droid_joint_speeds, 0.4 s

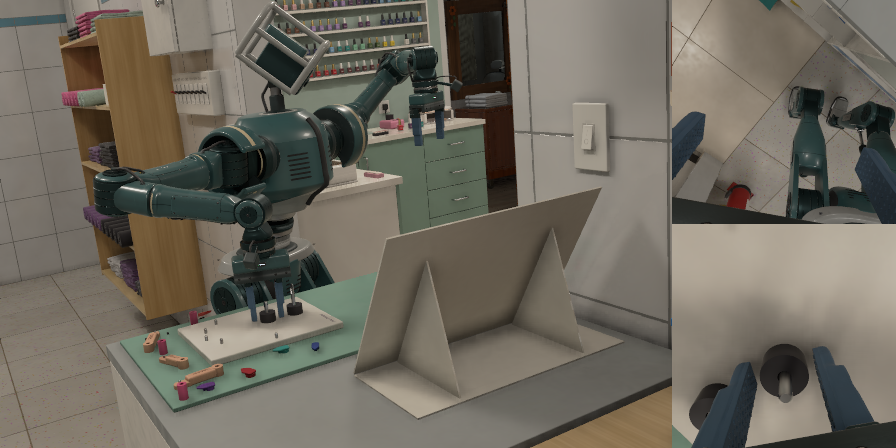R joints 83 97 -93 120 -95 80 -111, 314 -440 39, 0 0 -100, -71 -71 0, 42. L joints -9 121 37 124 -50 92 -133, 307 281 278, 0 0 -100, 0 -100 0, 110. Torso joints 382. Base. Camera 1290 -1471 529, -59 78 -22, 81 58 -11

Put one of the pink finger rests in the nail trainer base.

[0.11, 0.04, 0.21, 0.03, 0.15, 0.28, -0.02, 0.61, 0.00, 0.00, 0.00, 0.00, 0.00, 0.00, 0.00, 0.00, 0.000, 0.000, 0.000, 0.000]
